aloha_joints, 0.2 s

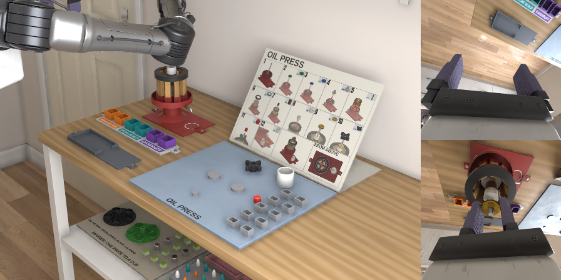R joints 71 31 -67 72 70 -97 35, 639 -234 218, 0 0 -100, 2 -100 0, 32. L joints 98 14 -81 113 101 -97 94, 378 -30 387, 0 0 -100, -12 -99 0, 94. Torso joints 461. Base. Camera -989 -1202 837, 80 41 -44, 46 -89 1
[1.713, 0.236, -1.418, 1.968, 1.770, -1.691, 1.635, 1.00, 1.237, 0.543, -1.162, 1.261, 1.228, -1.696, 0.615, 0.34, 0.461, 0.000, 0.000, 0.000]

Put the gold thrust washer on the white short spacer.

[1.713, 0.236, -1.418, 1.968, 1.770, -1.691, 1.635, 1.00, 1.213, 0.540, -1.166, 1.251, 1.213, -1.669, 0.609, 0.00, 0.461, 0.000, 0.000, 0.000]
